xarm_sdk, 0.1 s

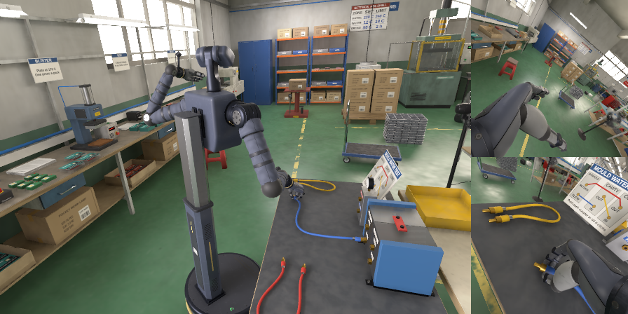R 424 -198 15, 11 18 -98, 92 -39 3, 13, tips 15 34 124, 23 61 125, 6 63 124, -10 40 61, -21 40 55. L 227 434 712, 87 -40 -31, -40 -91 4, 96, tips 15 12 123, 21 -106 124, 4 -106 125, -13 -107 122, -28 -104 102. Base. Camera -612 -1141 867, 51 77 -38, 82 -57 -6
right.set_servo_cartesian([424.5, -198.2, 15.4, 178.4, -12.0, 67.4])
right.set_gripper_position(113)
right.move_thumb(14.7, 34.1, 123.5)
right.move_index(23.4, 60.9, 125.4)
right.move_middle(6.0, 62.7, 124.4)
right.move_ring(-9.7, 40.1, 61.2)
right.move_little(-21.1, 39.9, 55.4)
left.set_servo_cartesian([227.3, 433.6, 712.1, 172.2, -71.9, -16.4])
left.set_gripper_position(850)
left.move_thumb(15.0, 12.0, 123.1)
left.move_index(21.1, -105.6, 124.2)
left.move_middle(4.0, -106.2, 125.3)
left.move_ring(-12.6, -106.9, 121.5)
left.move_little(-28.2, -104.4, 102.2)
base.move(0.0, 0.0, 0.0)

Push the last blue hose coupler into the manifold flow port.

right.set_servo_cartesian([422.6, -198.7, 24.4, 178.6, -11.8, 65.6])
right.set_gripper_position(1)
right.move_thumb(18.7, 61.6, 111.5)
right.move_index(20.4, 42.9, 118.5)
right.move_middle(5.5, 50.1, 119.2)
right.move_ring(-9.7, 40.2, 59.4)
right.move_little(-21.1, 40.4, 53.4)
left.set_servo_cartesian([227.4, 433.2, 712.2, 172.2, -71.9, -16.4])
